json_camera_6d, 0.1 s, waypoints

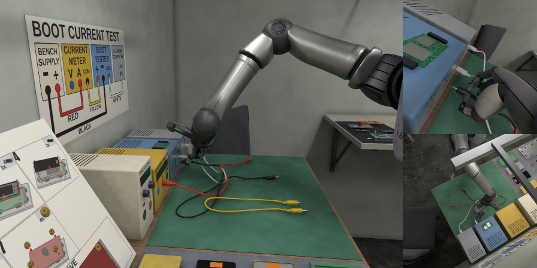R -38 91 955, -37 86 35, 27 -26 93, 1, tips 14 29 91, 17 46 92, 6 38 53, -9 37 47. Base. Camera 1200, -1 -96 -26
{"arm": {"position": [-0.038, 0.091, 0.955], "rotation": [-0.889, -0.438, 0.131, 0.267, -0.265, 0.927], "gripper": 0.001, "thumb": [0.014, 0.029, 0.091], "index": [0.017, 0.046, 0.092], "middle": [0.006, 0.038, 0.053], "ring": [-0.009, 0.037, 0.047]}, "base": [0.000, 0.000, 0.000]}

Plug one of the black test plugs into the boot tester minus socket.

{"arm": {"position": [-0.049, 0.091, 0.955], "rotation": [-0.895, -0.414, 0.169, 0.296, -0.266, 0.917], "gripper": 0.001, "thumb": [0.016, 0.040, 0.085], "index": [0.017, 0.036, 0.086], "middle": [0.006, 0.038, 0.052], "ring": [-0.009, 0.037, 0.047]}, "base": [0.000, 0.000, 0.000]}
